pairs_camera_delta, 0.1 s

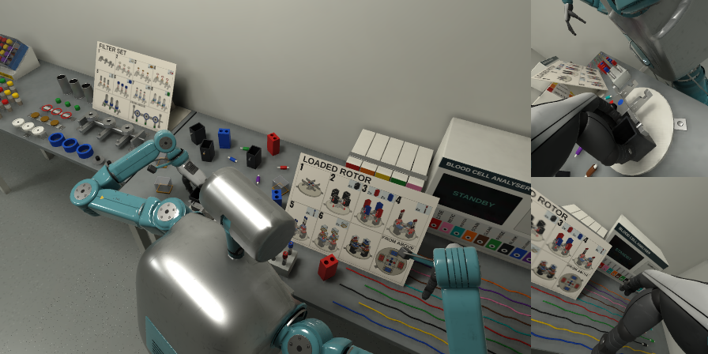R 389 223 855, 0 68 74, 70 -53 48, 96, tips 15 -12 123, 21 106 124, 4 106 125. L -231 62 1315, 1 68 73, -89 -32 31, 35, tips 14 -19 124, 21 -69 125, 4 -70 126. Base. Camera 1092, 0 -68 -74

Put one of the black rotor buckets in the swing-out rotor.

R: position x=+0 y=+0 z=+0 | L: position x=+0 y=+1 z=+1 grip=+3 thumb thumb_x=+0 thumb_y=+2 thumb_z=+0 index index_x=+0 index_y=-2 index_z=+0 middle middle_x=+0 middle_y=-1 middle_z=+0 | base forward=+0 left=+0 turn_left=+0.0
